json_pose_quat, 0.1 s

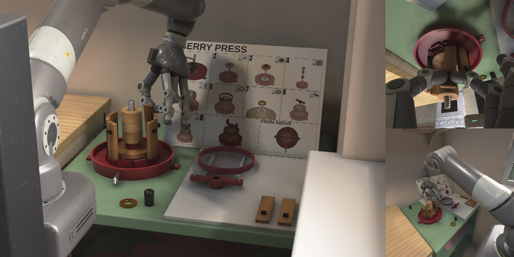R 681 -42 130, -34 21 -92, -57 -82 2, 4, tips 0 -16 158, 30 94 176, 0 11 160, -30 96 176. Base. Camera -818 -510 683, 91 22 -36, 24 -97 1
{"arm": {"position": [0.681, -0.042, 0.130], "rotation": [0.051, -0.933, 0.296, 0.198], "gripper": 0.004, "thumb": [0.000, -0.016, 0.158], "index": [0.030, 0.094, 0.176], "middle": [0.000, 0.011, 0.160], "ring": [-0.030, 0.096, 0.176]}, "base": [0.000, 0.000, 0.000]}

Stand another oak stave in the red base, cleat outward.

{"arm": {"rotation": [0.052, -0.933, 0.296, 0.197], "gripper": 0.000, "thumb": [0.000, -0.012, 0.156], "index": [0.030, 0.095, 0.176], "middle": [0.000, 0.003, 0.156]}}
